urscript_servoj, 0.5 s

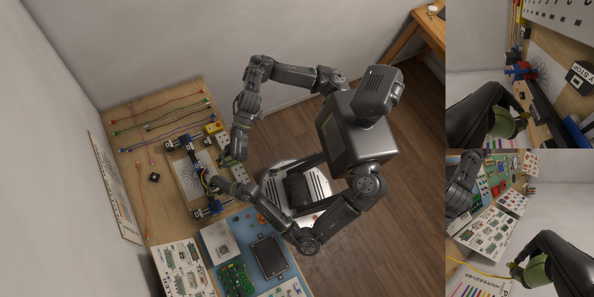R joints 101 15 -63 81 87 -62 -53, 561 80 458, 74 20 -64, -25 97 0, 2, tips 16 33 125, 16 56 127, 7 45 65, -10 42 58, -22 41 53. L joints 47 28 -52 98 32 -53 -35, 604 77 108, 70 19 -69, -26 96 0, 0, tips 15 -36 124, 16 -58 126, 7 -45 63, -10 -42 56, -22 -42 51. Torso joints 466. Base. Camera 645 416 1424, -9 -37 -92, -98 17 3
servoj([1.7679, 0.2692, -1.1062, 1.4103, 1.5118, -1.0818, -0.9228]) # right
rq_move(250) # right
set_thumb([0.016, 0.033, 0.125]) # right
set_index([0.016, 0.056, 0.127]) # right
set_middle([0.007, 0.045, 0.065]) # right
set_ring([-0.010, 0.042, 0.058]) # right
set_little([-0.022, 0.041, 0.053]) # right
servoj([0.8139, 0.4945, -0.9027, 1.7095, 0.5635, -0.9271, -0.6163]) # left
rq_move(255) # left
set_thumb([0.015, -0.036, 0.124]) # left
set_index([0.016, -0.058, 0.126]) # left
set_middle([0.007, -0.045, 0.063]) # left
set_ring([-0.010, -0.042, 0.056]) # left
set_little([-0.022, -0.042, 0.051]) # left
set_torso([0.466])
set_base([0.000, 0.000, 0.0000])

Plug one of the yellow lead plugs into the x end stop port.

rq_move(254) # right
set_thumb([0.017, 0.043, 0.123]) # right
set_index([0.018, 0.046, 0.124]) # right
set_middle([0.007, 0.045, 0.064]) # right
set_little([-0.021, 0.041, 0.053]) # right
servoj([0.7997, 0.5005, -0.9011, 1.7091, 0.5591, -0.9002, -0.6210]) # left
set_thumb([0.016, -0.051, 0.119]) # left
set_index([0.018, -0.043, 0.120]) # left
set_middle([0.006, -0.045, 0.063]) # left
set_ring([-0.011, -0.043, 0.056]) # left
set_base([0.000, 0.000, 0.0003])
